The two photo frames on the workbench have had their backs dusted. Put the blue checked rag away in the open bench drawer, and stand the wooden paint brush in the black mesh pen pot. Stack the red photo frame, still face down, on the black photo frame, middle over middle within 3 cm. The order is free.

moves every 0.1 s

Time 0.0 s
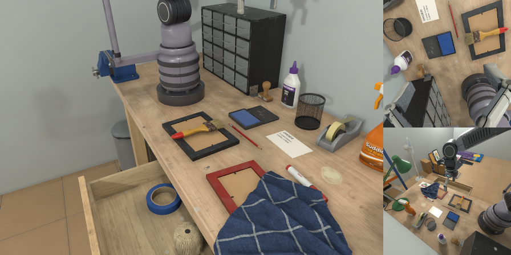C531 R542532447500600500409500458092

hold
R499506493499500500500
R498516481498501499494
R496525470496502498500
R495530463495502498493
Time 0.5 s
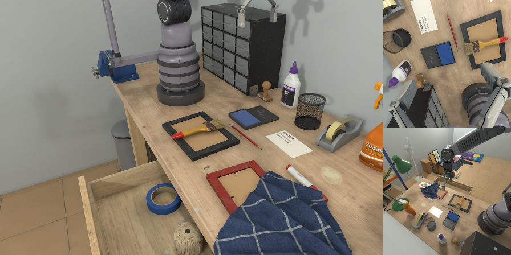C531 R541540438501600496409500459085

R494533460495502498500
R494535458495502498495
R495535458495502498500
R495534459495502498495
R494534459494502498500
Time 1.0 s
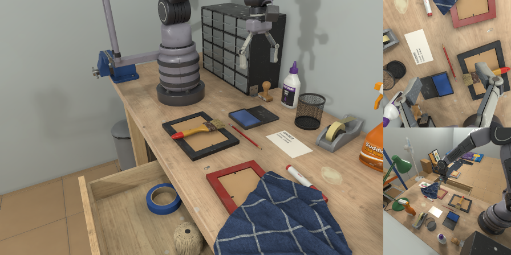C531 R538559416505599487407500463074

R494534459494501498496
R495534459495501498500
R495534459495502498496
R494534459495502498500
R495534459494502498495
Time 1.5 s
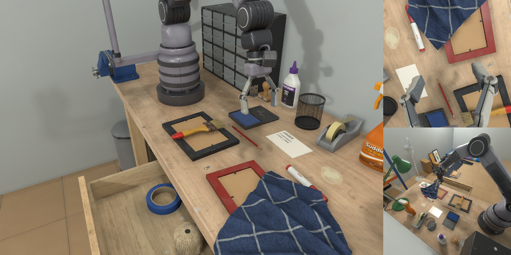C531 R535577393508597478406500465067

R495534459494502498500
R495534460495502498496
R494532462495502499500
R495528466495502499500
R497522473
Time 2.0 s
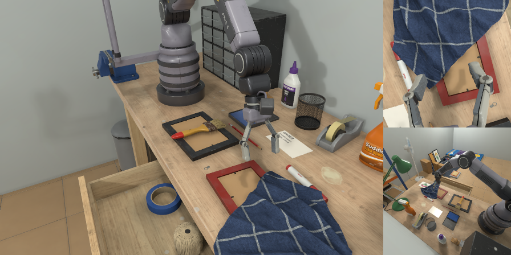C531 R533594373510595469405499469061

R498516481498501499500
R499509489498501499500
hold
hold
R500502500
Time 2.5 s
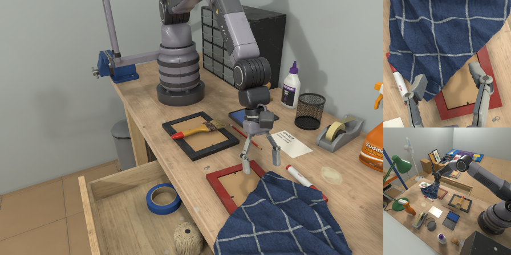C531 R532597369510594467405500470061

R501513496
R502526492
R503535490
R503537490
R503531492
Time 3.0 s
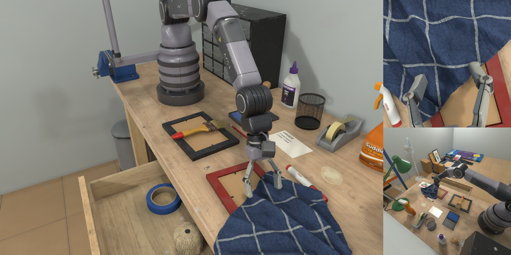C531 R534613365510594468405500470061

R502523494
R501517496
R501512498
R501506499
R500503500
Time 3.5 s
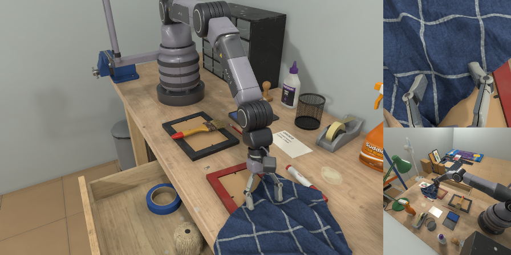C531 R534619363510594467405500470061

R500503501500500500497
R500503501500500500508
hold
hold
R500500502501500500490
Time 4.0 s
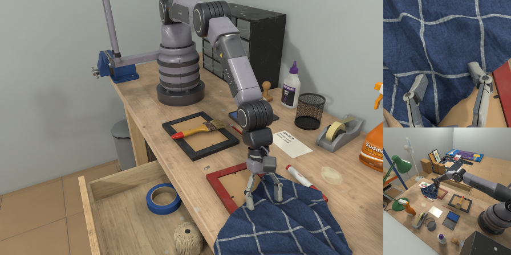C531 R534619363510594467405499470059

R500497502501500500490
R500497502500500500490
R500499501500500500490
R500500500500500500490
R500500500500500500490
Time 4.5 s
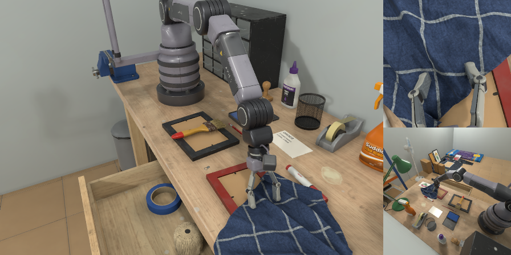C531 R534618364510594467405500470050

R500500500500500499490
hold
R499500500500500500490
R500500500500499500490
R500501500500500500490
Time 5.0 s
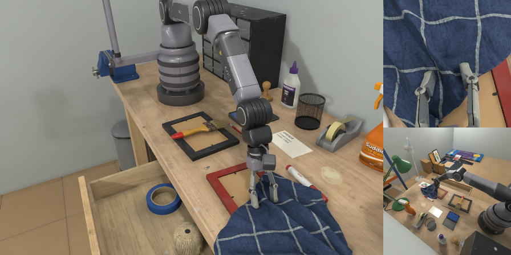C531 R534618363511594467405500469033

R500501500500500500490
R500501501500500500490
R500502501500500500490
R500502500501500500490
R500502500501500500492
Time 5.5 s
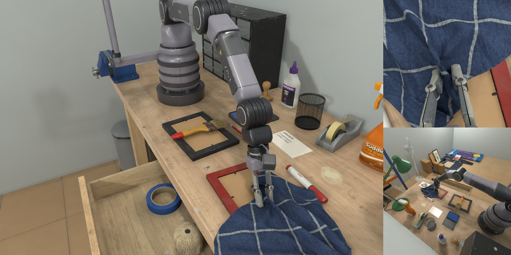C531 R534618363510594467405500469011

R500502501500500500493
hold
hold
R500501500500500500495
hold
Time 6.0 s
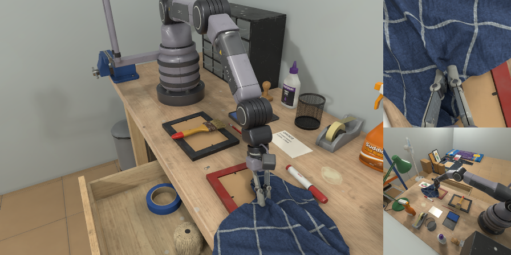C531 R534618363510594467405500469002

R500490501501500500500
R500475502502500500500
R500460501502500501500
R499452502503500501500
R499447503503500501500
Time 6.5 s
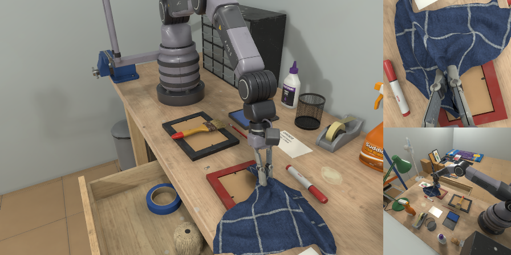C531 R534600364510595470405500469002

R499447503503500501500
R499448503
R498449503502500501500
R492449502503500501500
R484451501503499501500
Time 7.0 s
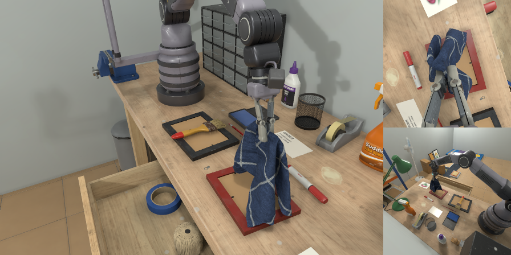C531 R531572366508596475405500469002

R473460500502498502500
R463470498501498503500
R454482496500499503500
R450492495500498503500
R448499495500498503500
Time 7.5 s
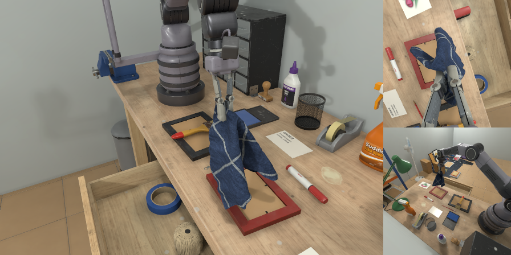C531 R509560364504597476406496466002

R448502495499498503500
R448503495499498503500
R448503495500498504500
R448503494500498504500
R449503494499498503500
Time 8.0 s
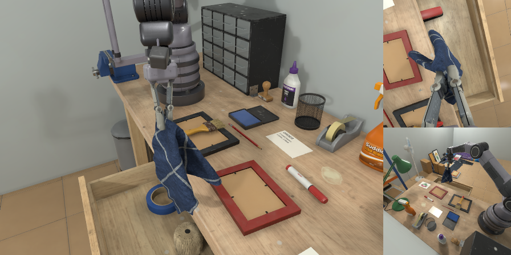C531 R480562361499597476408490462002

R454503495499498502500
R460502496499498502500
R469502497499498502500
R478501498500499502500
R488501499
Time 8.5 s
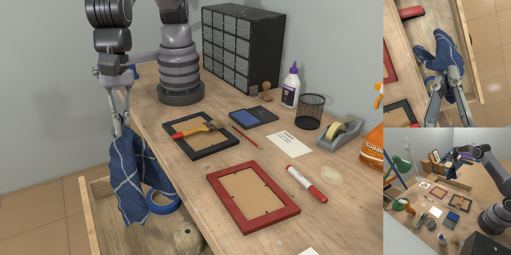C531 R463563359497597475409487460002

hold
hold
hold
hold
hold
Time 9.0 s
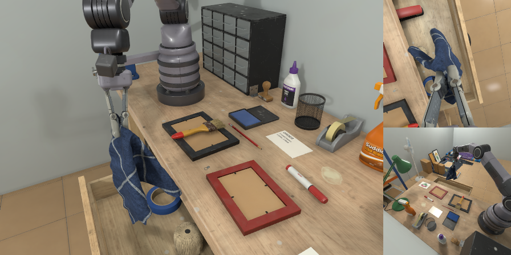C531 R463563359497597475409486460002

hold
hold
R499515501501497500500
R498531503502494501500
R497544504503492501500
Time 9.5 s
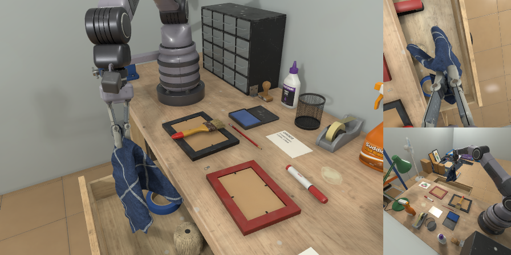C531 R462572360497597477412487454002

R497550505504491501500
R497553505505491501500
R498553506505491500500
R497553507505491500500
R495552509504491501500
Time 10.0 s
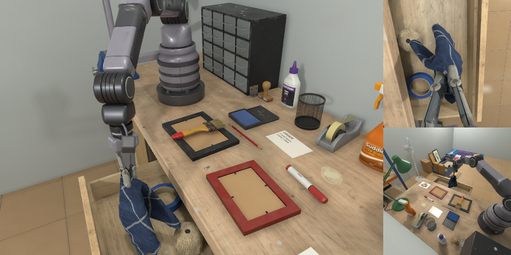C531 R460600363500599485421491439002

R493550513504491501500
R491547516504492501500
R490546518504493500500
R489544520503493500500
R489542521503493501500
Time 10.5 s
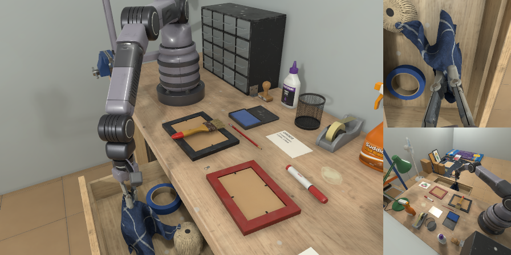C531 R455625373501600492431495428002

R488541523504494501500
R487540523503494500500
R487540522503494500500
R489537521503494501500
R490533519503494501500
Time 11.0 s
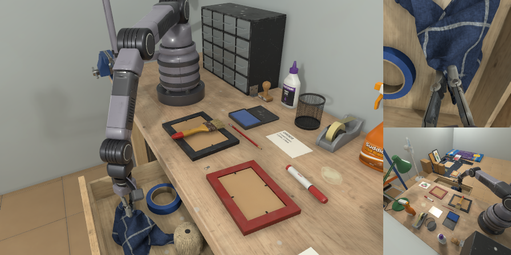C531 R449646385500600498440499420002

R492525514502496500500
R494518510501498500500
R498509505
hold
R500500500
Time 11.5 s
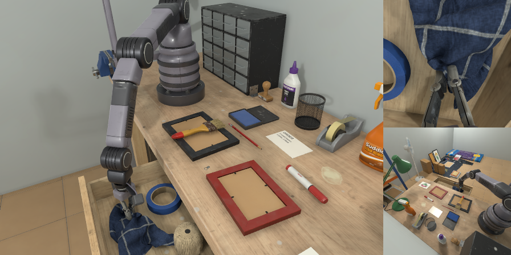C531 R447653388500600500442500419002

R500500500500499500500
hold
hold
R500500500500500500538
hold
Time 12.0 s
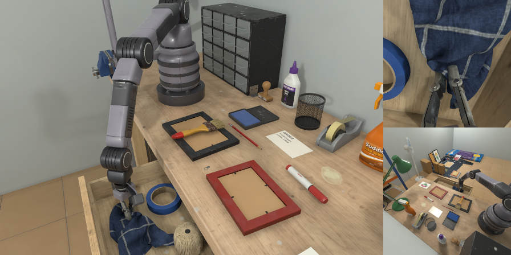C531 R447653388500600500442500418007

hold
hold
hold
hold
hold
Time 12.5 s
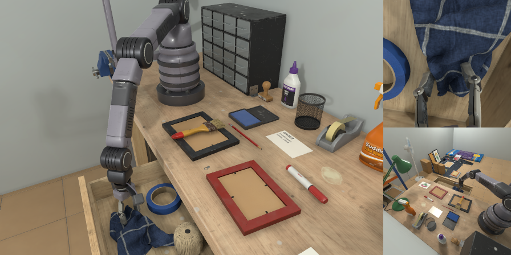C531 R447653388500600500442500418040

hold
hold
hold
hold
R500484500500500500503
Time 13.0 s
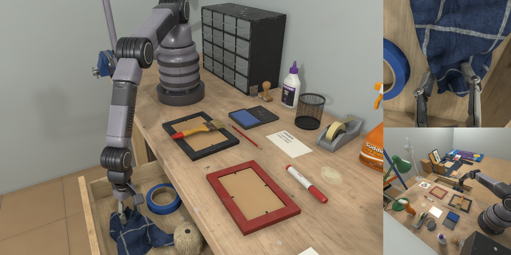C531 R447652388500600500442500418040

R500466500500500500507
R500453499
R500447500501500500506
R500444500
R501444500500500500507
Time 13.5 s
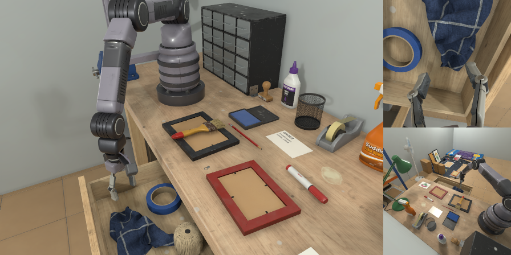C531 R447625388500600500442500418053

R504445503500499501500
R508447507501497503506
R516453514501493506500
R524461522501490509503
R530475527501488512500
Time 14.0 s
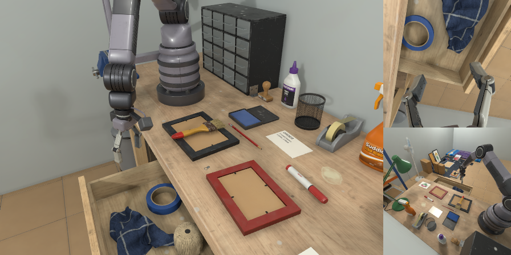C531 R455600396489599500453495412063

R532487529502486513500
R534495530502486513500
R534498531502486513504
R534499531502486513500
R534499530501486513500
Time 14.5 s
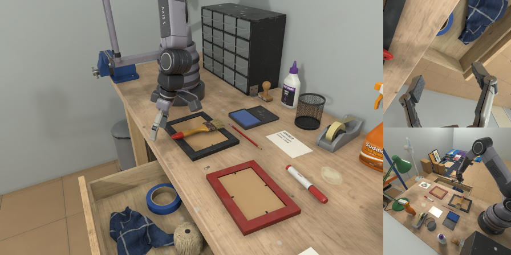C531 R473598412465594497480489403067

R534499530501486513500
R533499530501486514503
R533499530502486513500
R534499531502486513500
R534499531501486513500
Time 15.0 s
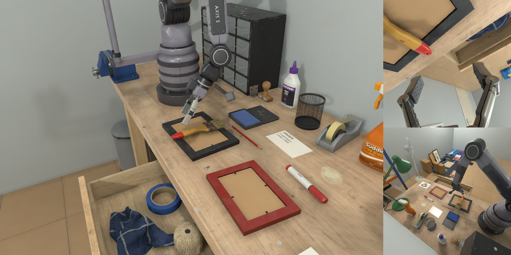C531 R492597429445583486509489401070

R534500530501486513504
R533499530502487513500
R533499530502487513500
R531499527501487512500
R527499524501489510500
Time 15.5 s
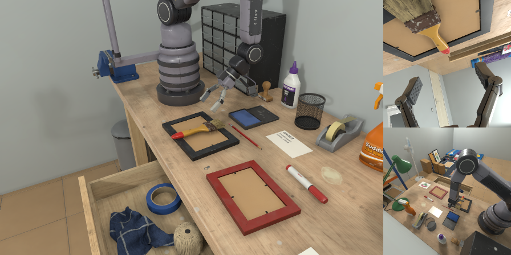C531 R509597444433569472535496407074

R520500518501492508500
R514500512501494505500
R507500506
hold
R500500500500500501500
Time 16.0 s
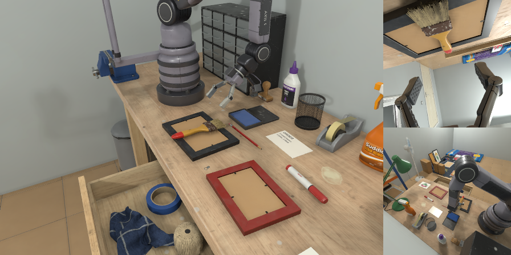C531 R514597449431564468542500409074

hold
hold
R498513500
R497527501500500500497
R497534501
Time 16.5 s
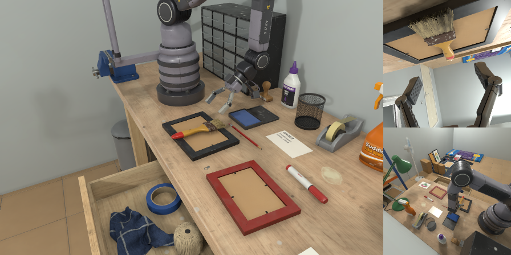C531 R513604449430564468542500409072

R497534500500499499500
R495528499
R494522498
R494517498
R495512498
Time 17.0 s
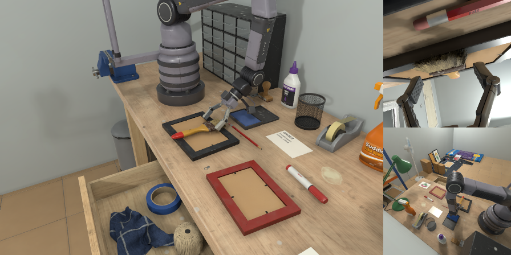C531 R510617448431564467543500410071

R497506498
R499502499
hold
R500500500500500500467
hold
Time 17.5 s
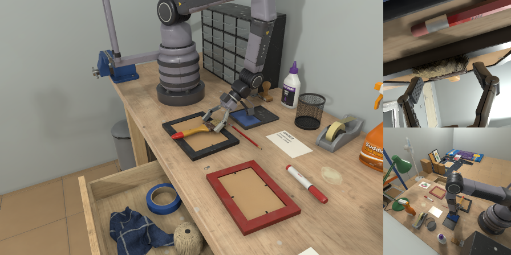C531 R510618448431564467543500410068

hold
hold
hold
hold
hold
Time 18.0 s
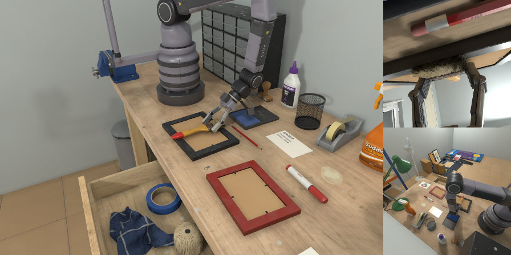C531 R510618448431564467543500410050

hold
hold
hold
R501487500
R503473500501500499500
R510464500502500496500
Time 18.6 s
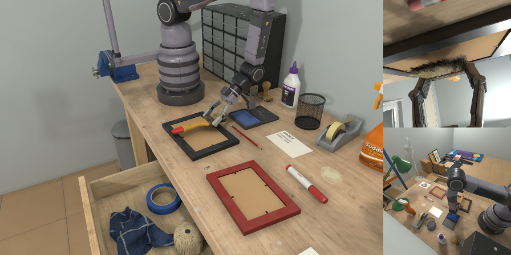C531 R511610448432566468543500410049

R517460501504500492500
R525458501505500488500
R532459501506500486500
R534459501507500485500
R535458501508500484500
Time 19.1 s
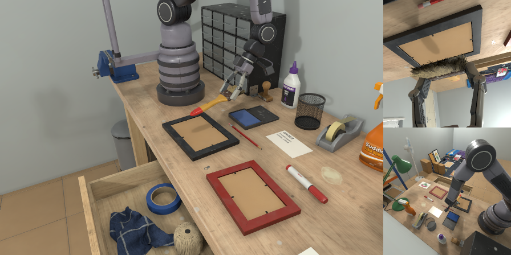C531 R526588449450583476543500410049

R534459501508500484500
R535460501507500484500
R536462501507500484500
R537465501508500484500
R537469501508500483500
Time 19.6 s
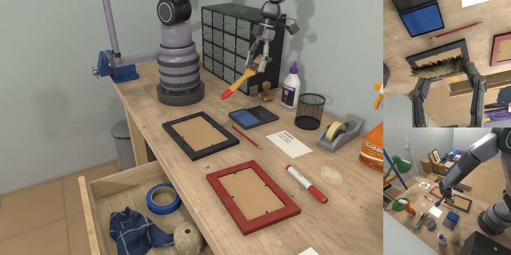C531 R545568450477597489542500409049

R537474501508500483500
R537479502508500483500
R537483502508500483500
R537488501508500483500
R537492501508500483500
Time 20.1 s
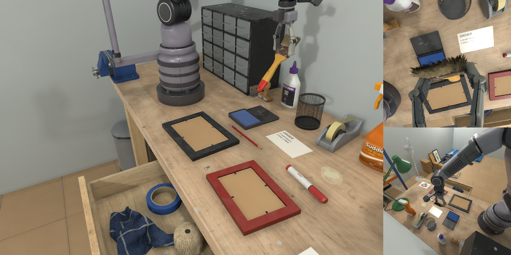C531 R565558451508600504542500409049

R537496502508500483500
R537499502508500483500
R537501501508500482500
R536501501507501483500
R533501501507501485500
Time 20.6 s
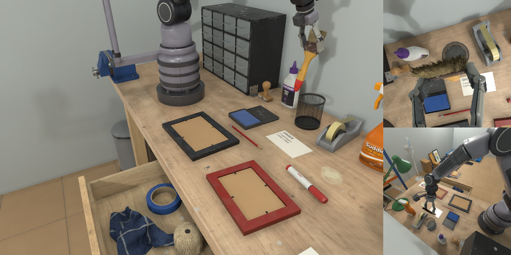C531 R585558452538591517542500409049

R529501501506500487500
R521500501505500490500
R514500501503500493500
R507500500502500496500
hold
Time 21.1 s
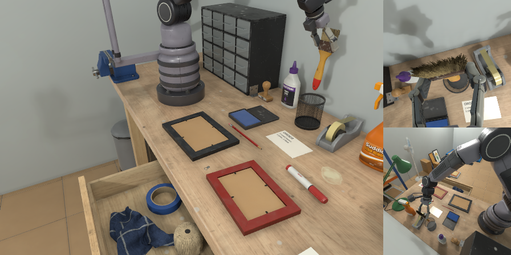C531 R594558452550583523542500409049

hold
hold
R500514501
R501527501
R502535501
R503536501
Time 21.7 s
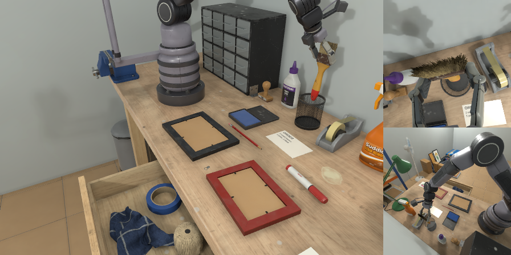C531 R594569452550583524542500409049

R504533502
R505529503
R507526503
R507524503
R506519502
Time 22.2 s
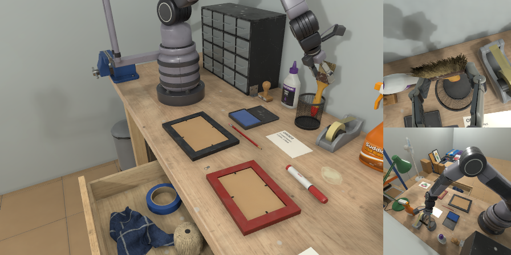C531 R598584454550583524542500409049

R504515502
R501512501
R500509500
R500505500
hold
hold
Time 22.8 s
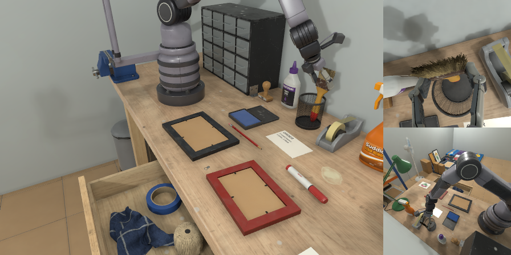C531 R598589454550583523542500409049

R500501500500500500522
hold
hold
hold
hold
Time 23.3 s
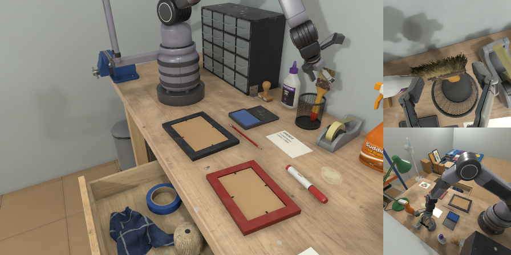C531 R598589454550583523542500409071

hold
hold
hold
R493488497
R485476493
R478470489499500501500
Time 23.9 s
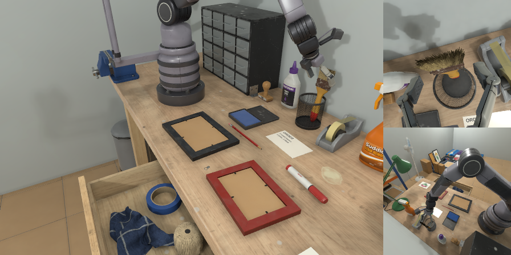C531 R595584452550583523542500409072

R473471486499500502497
R467481479498501504500
R462494472498501507494
R459504469497501508500
R459510467496501509496
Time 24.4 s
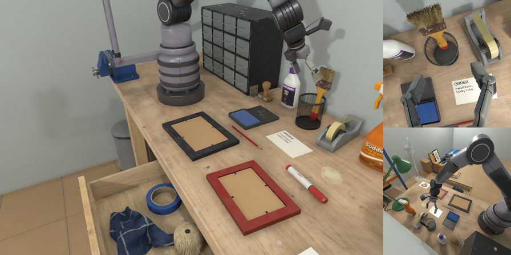C531 R577576440543588519541500409065

R459512467496501509500
R459512467496501509497
R459512468496501509500
R459512468497501509496
R458512467497501509500
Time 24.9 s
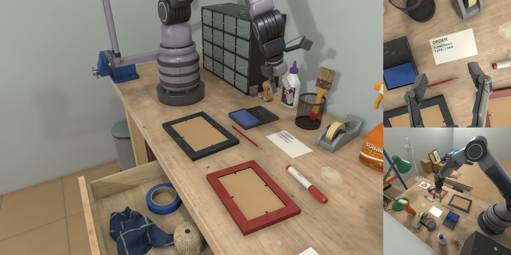C531 R555583422528595513539501408056

R459511467496501509496
R459511467496501510500
R459511468496501510497
R458512468496501509500
R460511468496501508497
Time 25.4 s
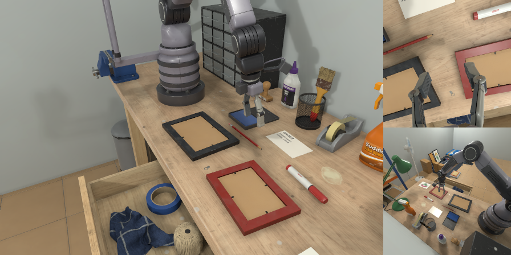C531 R532589404512599505537501407050

R463510471496501508500
R468509475497501507500
R477507481498501506500
R484504487498501504500
R492502494
